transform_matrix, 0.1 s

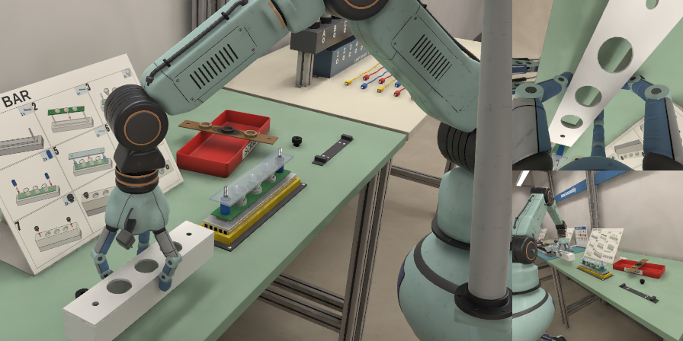R 366 423 79, 2 0 -100, 100 -2 2, 67, tips 0 -47 147, 32 21 146, -32 21 146. Base. Camera -145 1024 647, 42 -79 -45, -87 -49 5
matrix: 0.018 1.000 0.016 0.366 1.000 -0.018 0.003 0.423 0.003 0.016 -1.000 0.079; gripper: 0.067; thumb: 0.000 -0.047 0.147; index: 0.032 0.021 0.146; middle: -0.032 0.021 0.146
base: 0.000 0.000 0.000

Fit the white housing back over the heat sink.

matrix: 0.018 1.000 0.014 0.368 1.000 -0.018 0.002 0.393 0.002 0.014 -1.000 0.130; gripper: 0.048; thumb: 0.000 -0.029 0.144; index: 0.020 0.011 0.142; middle: -0.020 0.011 0.142
